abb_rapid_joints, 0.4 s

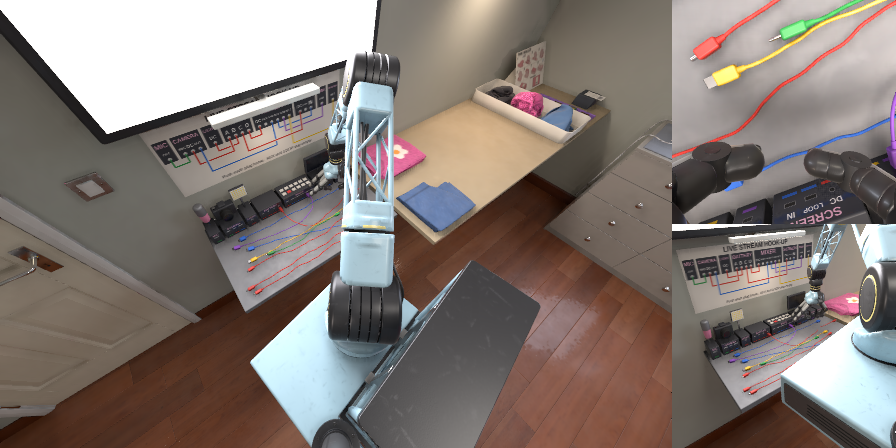R joints 50 57 12 91 -16 34 -83, 601 -476 87, 0 2 -100, 60 80 2, 29, tips 0 -27 157, 30 125 157, 0 26 160, -30 124 157. Torso joints 632. Base. Camera -9 150 994, 41 -42 -81, -72 -69 0
MoveAbsJ [50.1,57.4,12.0,90.8,-16.4,34.4,-82.9], vmax, fine, tool0;
g_MoveTo 29.4;
Set_thumb [0.0,-27.2,157.4];
Set_index [30.3,124.6,157.1];
Set_middle [0.0,25.5,160.0];
Set_ring [-30.3,124.2,157.2];
Set_torso [632.1];
Set_base [0.0,0.0,0.0];

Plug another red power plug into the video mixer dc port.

MoveAbsJ [55.1,60.1,11.1,83.9,-14.6,38.2,-83.4], vmax, fine, tool0;
g_MoveTo 30.1;
Set_thumb [0.0,-28.3,157.6];
Set_index [30.3,124.6,157.2];
Set_middle [0.0,25.7,159.9];
Set_ring [-30.3,124.5,157.0];
Set_base [0.2,0.0,0.0];
